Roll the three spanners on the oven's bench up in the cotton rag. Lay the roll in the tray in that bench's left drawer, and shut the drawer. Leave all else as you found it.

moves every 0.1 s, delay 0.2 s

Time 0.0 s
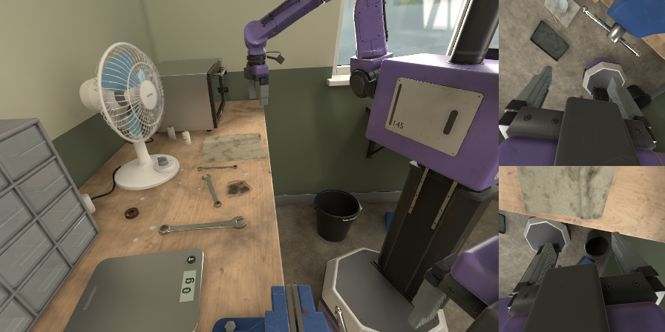C532 R504562479500600500463500593094e577473454 L547568273500600500463500593094e604483327

hold
R500498500 L500498500
R500492500e500492500 L500492500e500492500
R500483500e500483500 L500483500e500483500
R500475500e500476500 L500475500e500476500
R501469500e502474500 L501469500e501473501
R501469500e502474500 L500469500e502473501
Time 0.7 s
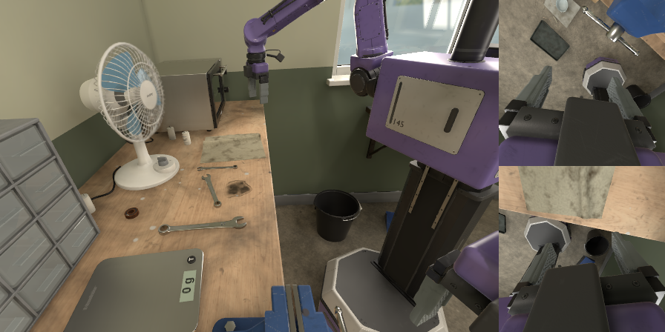C532 R504559479500600500463500593094e577468454 L547564273500600500463500593094e604478327

R500472500e501474500 L500472500e501474500
R500474500e500475500 L500474500e500474500
R500476500e499475500 L500476500e500475500
R500476500e499475500 L500476500e500475500
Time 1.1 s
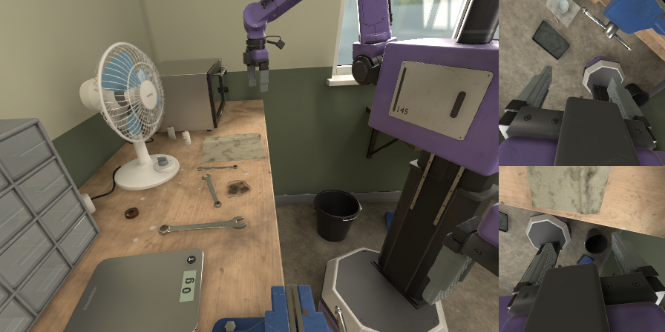C532 R505548479500600500463500593094e577459454 L547554273500600500463500593094e604469327

R500475500e500475500 L500475500e500475500
R500475500e500475500 L500475500e500475500
R500479500e498475500 L500479500e499476500
R500487500e497481500 L500487500e498481499
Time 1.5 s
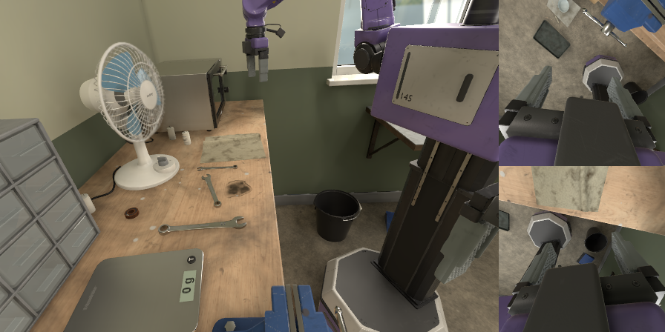C532 R504539479500600500463500593094e577450454 L547545273500600500463500593094e604460327

hold
R500499500
hold
hold
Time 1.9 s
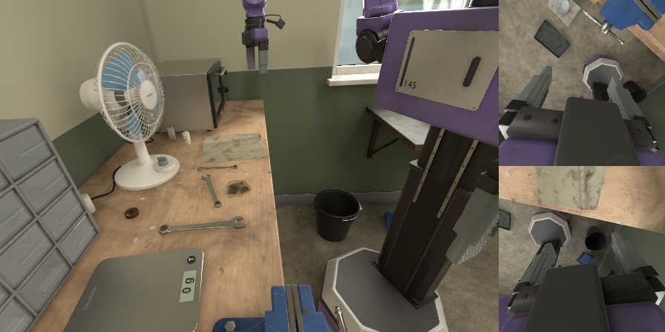C532 R504535479500600500463500593094e576445454 L547541273500600500463500593094e604455327

hold
L501499501
L502502502501501499500
L504507507502502497500e503500494
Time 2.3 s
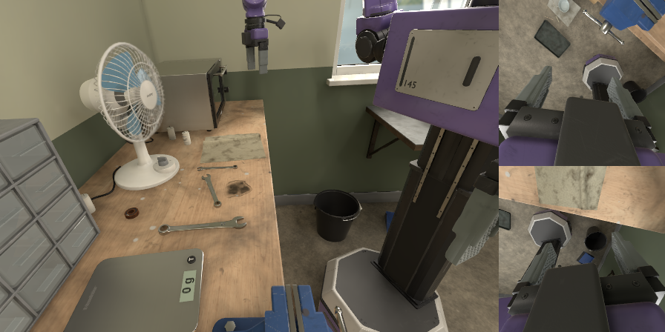C532 R505535479500600500463500593094e577445454 L547541273500600500463500593094e604455327

L507514513503504494500e507500487
L511519520504506492500e512499481
L512522527504510491500e515500475
L511522534504513491500e519501469
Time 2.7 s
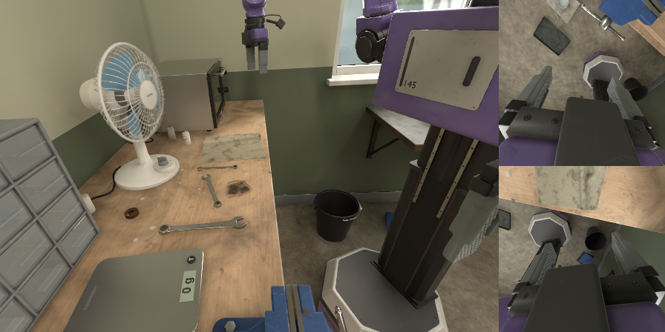C532 R504535479500600500463500593094e577445454 L548544276505600502466499594094e605455323

L507519541503516492500e522504464
L502514548502518495500e524508460
L498507555502518498500e523512460
L497500559502516500500e521516460
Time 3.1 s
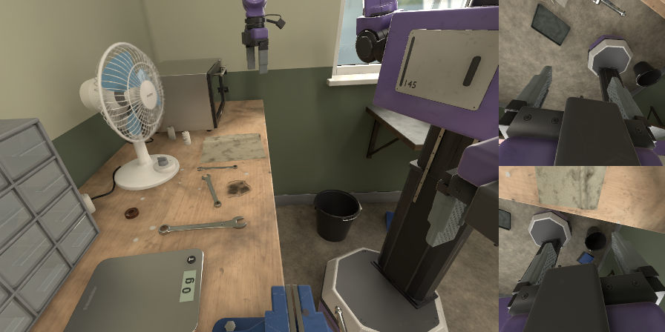C532 R504535479500600500463500593094e577445454 L552551288516599505482498598094e612456311

L498493560502513502500e519519462
L498487555501510505500e518521464
L498481546500508507500e517521468
L498477535499505509500e516520473
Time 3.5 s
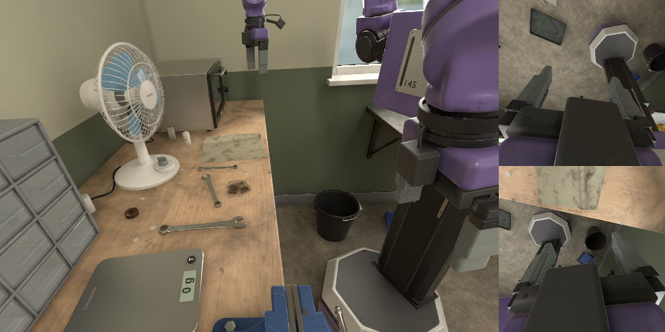C532 R504535479500600500463500593094e577445454 L552551309517599503501497600094e619462298

L497476525499503510500e515518478
L497478517499502510500e513515483
L498483511499501507500e509511488
L499490506499500504500e505507492
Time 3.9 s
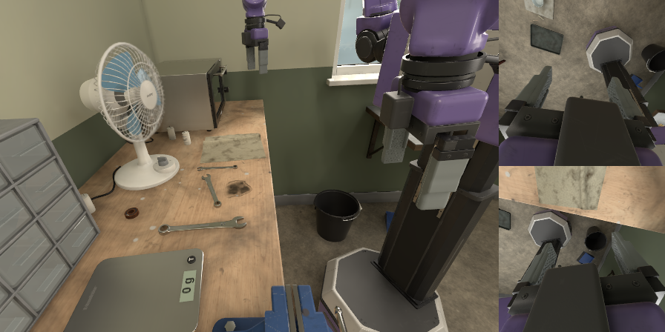C532 R504535479500600500463500593094e577445454 L551543321506600501507499600094e624469290

Le502503496
L499499501500500501500
L500500500
hold
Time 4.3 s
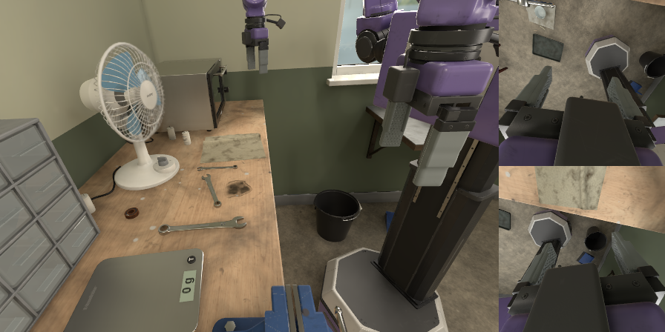C532 R504535479500600500463500593094e577445454 L551540323500600500507500600094e625470288

hold
hold
R502502498500497498500
R504505493501493495500e497501504
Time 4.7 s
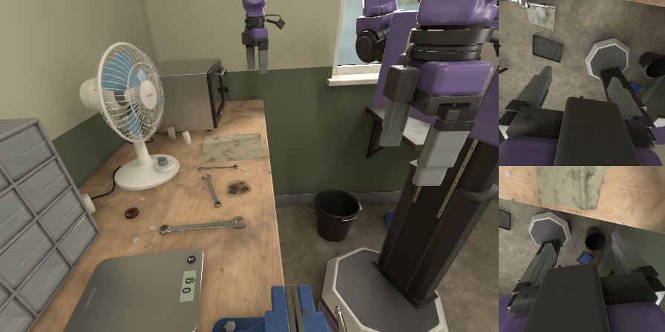C532 R504535479500600500463500593094e577445454 L551540323500600500508500600094e625470288

R507510487502486491500e493502507
R510513481503480487500e490503511
R513515477504473484500e486504514
R514514474505467482500e484506517
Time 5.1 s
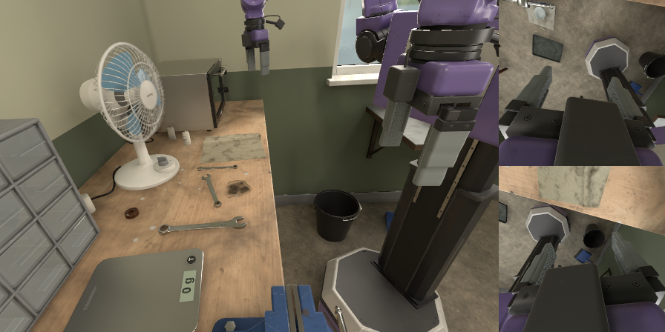C532 R507538475509600502450502587094e575446456 L551540323500600500508500600094e626470288

R513512473506463481500e481508520
R509510470507461483500e478511522
R505508466508463486500e476513523
R502508459507468491500e474516523
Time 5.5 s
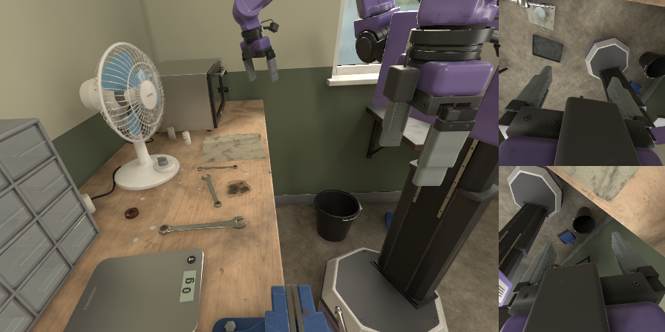C532 R511542467526596515423511563094e568448463 L551540323500600500508500600094e626470288

R501508451504476497500e472519524
R502508443501485502500e471522524
R506507437498494506500e471524524
R509503436494501509500e473526524
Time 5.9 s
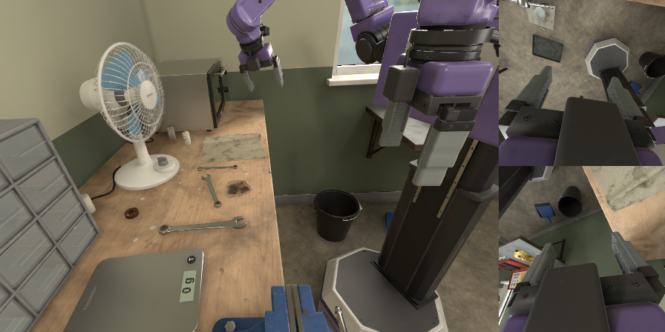C532 R511545452527591532407516532094e559454471 L551540323500600500508500600094e626470288

R510497439491507511500e476527524
R509490444489510512500e479527524
R508484451487513511500e482527523
R506480459486514511500e486525523
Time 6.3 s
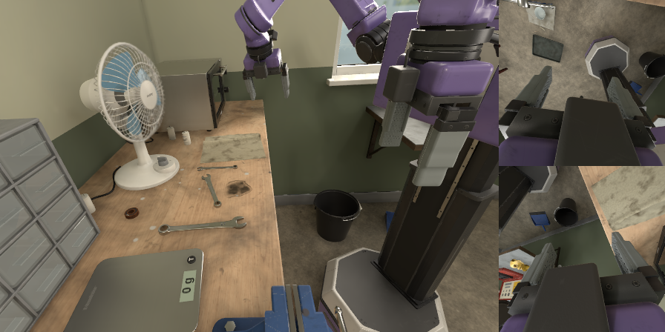C532 R513545430516595527406507532094e550463479 L551540323500600500508500600094e626470288

R503478467487514509500e489523521
R501478475488513508500e491520518
R500480482490512506500e494517515
R500484487491510505500e496513512
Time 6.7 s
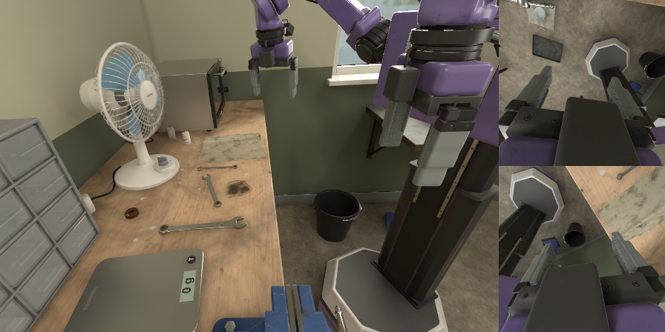C532 R514538416506599510411500546094e546471486 L551540323500600500508500600094e625470288

R500489492494507503500e498509508
R500494496e499505505
hold
L500500500
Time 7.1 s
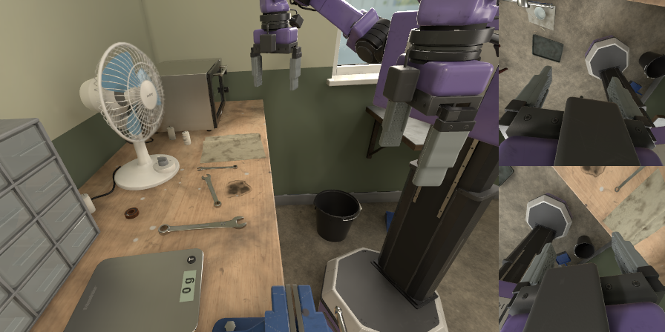C532 R514533411500600501417500556094e545475489 L551540323500600500508500600094e625470288

hold
hold
hold
B500500495
B500500488
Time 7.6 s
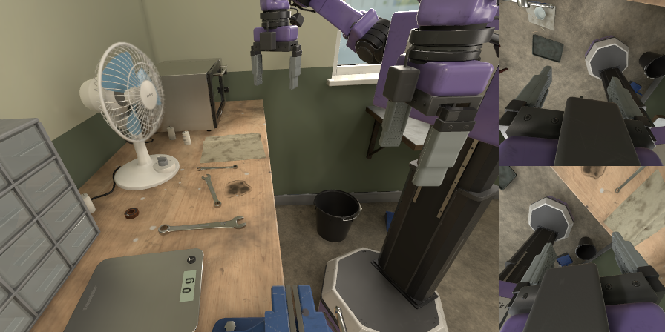C532 R514533411500600500417500556094e545475489 L551540323500600500508500600094e625470288

B500500479
B500500471
R500500502 L499500502 B500500463
B500500456
